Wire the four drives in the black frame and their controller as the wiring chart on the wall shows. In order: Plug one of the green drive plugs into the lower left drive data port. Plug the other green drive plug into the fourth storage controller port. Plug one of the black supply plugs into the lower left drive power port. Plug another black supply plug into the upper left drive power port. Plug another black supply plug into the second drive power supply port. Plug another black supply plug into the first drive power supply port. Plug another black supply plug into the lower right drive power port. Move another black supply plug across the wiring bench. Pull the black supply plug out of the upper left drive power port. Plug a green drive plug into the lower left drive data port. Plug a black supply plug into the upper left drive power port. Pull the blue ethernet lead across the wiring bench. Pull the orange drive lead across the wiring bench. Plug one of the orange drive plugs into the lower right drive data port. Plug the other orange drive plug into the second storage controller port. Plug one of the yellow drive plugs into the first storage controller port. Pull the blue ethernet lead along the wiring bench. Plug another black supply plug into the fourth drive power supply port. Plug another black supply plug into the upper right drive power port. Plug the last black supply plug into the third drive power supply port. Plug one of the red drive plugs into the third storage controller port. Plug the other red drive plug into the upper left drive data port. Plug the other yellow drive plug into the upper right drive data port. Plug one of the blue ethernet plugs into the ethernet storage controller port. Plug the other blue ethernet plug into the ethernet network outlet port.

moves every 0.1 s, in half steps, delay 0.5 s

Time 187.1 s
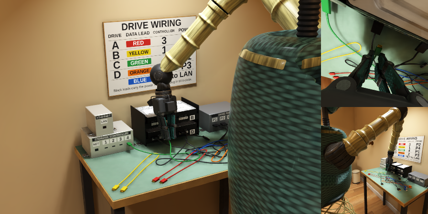C518 R500639598509598483588500548013e578498588

hold
hold
hold
hold
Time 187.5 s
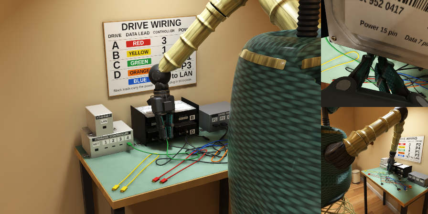C518 R498640603507598483591500542013e577500590

R494498506
R489498510503498499500
R490502508e495508504
R494506506e498510506
R497506505
R497504505
R497502505
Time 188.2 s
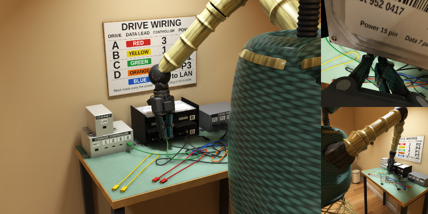C518 R498640603507598483591500542013e577500590

R497500508
R495500511
R492498512
R493498510
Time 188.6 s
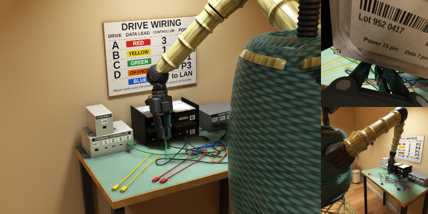C518 R497641605508598484590500543013e576502590

R493498514
hold
hold
hold
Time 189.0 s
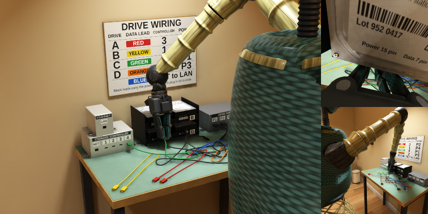C518 R496641605509598483590499543013e576502591

R498500503
R501500496
R502500494
hold
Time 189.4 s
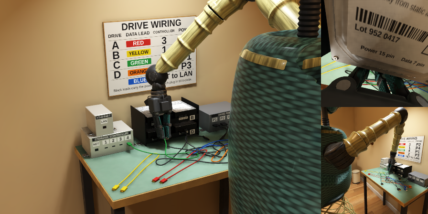C518 R496641606509598483590499543013e575503591

hold
hold
hold
R501500496
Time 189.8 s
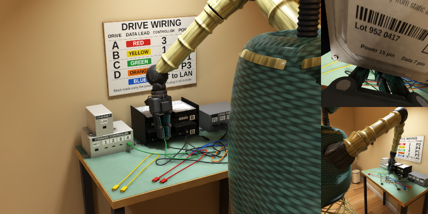C518 R496642606508598484590500543013e575502590

R503500492
R506498487
R506494487
R503494492
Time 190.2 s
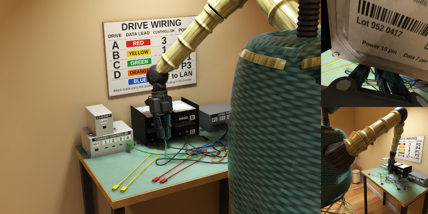C518 R496641605508598484590500543013e575502590

R501498496
hold
hold
R495502508
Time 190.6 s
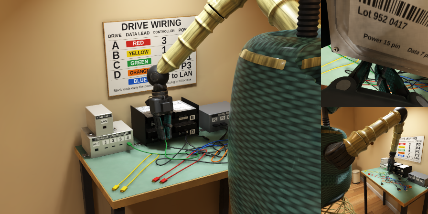C518 R497641604508598484590500543013e576501590

R492504516
R493506514
R496502509
R498500506
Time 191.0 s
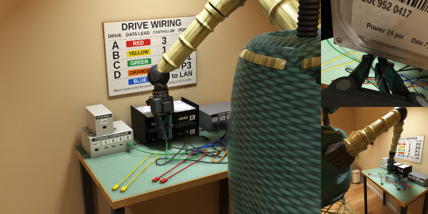C518 R498641602508598484590500543013e576500589

R498500503500502500500
R499500502
R499500502500500500500
hold
